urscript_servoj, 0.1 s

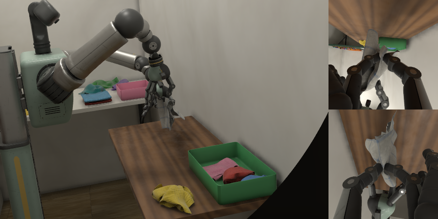R joints 129 26 -111 111 -71 22 -6, 515 -94 213, 17 4 -99, -99 1 -17, 0, tips 0 -9 144, 23 78 145, 0 9 146, -23 77 145. L joints 92 43 -103 103 -25 26 -19, 536 -28 138, -3 -85 -53, 100 -3 0, 0, tips 0 8 146, 23 -102 129, 0 -10 149, -23 -99 132. Torso joints 648. Base. Camera -3 -1859 686, 27 92 -27, 95 -30 -9
servoj([2.2480, 0.4521, -1.9440, 1.9326, -1.2404, 0.3760, -0.0967]) # right
rq_move(254) # right
set_thumb([0.000, -0.009, 0.144]) # right
set_index([0.023, 0.078, 0.145]) # right
set_middle([0.000, 0.009, 0.146]) # right
set_ring([-0.023, 0.077, 0.145]) # right
servoj([1.6089, 0.7446, -1.8003, 1.8035, -0.4311, 0.4475, -0.3313]) # left
rq_move(255) # left
set_thumb([0.000, 0.008, 0.146]) # left
set_index([0.023, -0.102, 0.129]) # left
set_middle([0.000, -0.010, 0.149]) # left
set_ring([-0.023, -0.099, 0.132]) # left
set_torso([0.648])
set_base([0.000, 0.000, 0.0000])

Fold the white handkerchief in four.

rq_move(255) # right
set_thumb([0.000, -0.002, 0.141]) # right
set_middle([0.000, -0.002, 0.142]) # right
servoj([1.6045, 0.7422, -1.8134, 1.7949, -0.4199, 0.4498, -0.3401]) # left
set_thumb([0.000, 0.002, 0.145]) # left
set_index([0.023, -0.101, 0.130]) # left
set_middle([0.000, -0.001, 0.145]) # left
set_ring([-0.023, -0.101, 0.130]) # left
